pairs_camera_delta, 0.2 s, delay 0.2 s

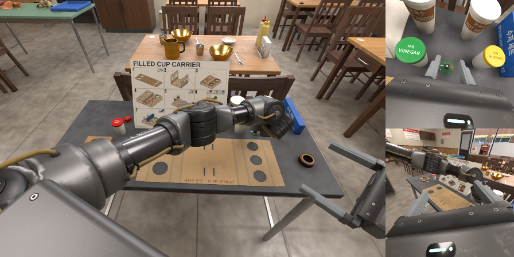R 264 81 363, -67 -48 56, 70 -67 26, 110. L 289 -14 788, 6 -2 100, 100 6 -6, 42. Base. Head 27 46. Camera 604, 0 -70 -72

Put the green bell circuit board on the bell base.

R: position x=+0 y=+0 z=+0 | L: position x=-3 y=+11 z=+12 rotation rx=+0.0 ry=-0.3 rz=-0.3 grip=-20 | base forward=+0 left=+0 turn_left=+0.0
